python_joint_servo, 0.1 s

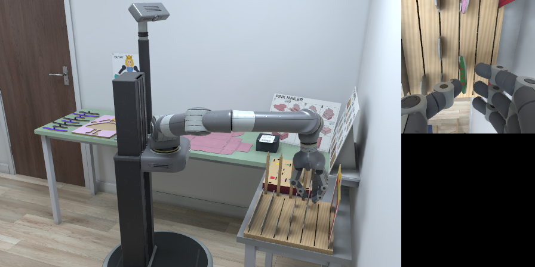R joints 64 68 80 63 -100 103 -20, 673 -370 164, 11 -3 -99, 96 -25 12, 16, tips 0 -21 176, 30 19 178, 0 18 178, -30 19 178. Torso joints 646. Base. Camera 380 -1638 858, -9 93 -35, 100 9 0
arm.servo_j([1.123, 1.186, 1.405, 1.103, -1.738, 1.797, -0.357])
arm.gripper.move(0.016)
arm.move_thumb(0.000, -0.021, 0.176)
arm.move_index(0.030, 0.019, 0.178)
arm.move_middle(0.000, 0.018, 0.178)
arm.move_ring(-0.030, 0.019, 0.178)
torso.move(0.646)
base.move(0.000, 0.000, 0.000)

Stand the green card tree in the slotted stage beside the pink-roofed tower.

arm.servo_j([1.139, 1.207, 1.399, 1.141, -1.737, 1.758, -0.321])
arm.gripper.move(0.007)
arm.move_thumb(0.000, -0.017, 0.176)
arm.move_index(0.030, 0.015, 0.178)
arm.move_middle(0.000, 0.014, 0.178)
arm.move_ring(-0.030, 0.015, 0.178)
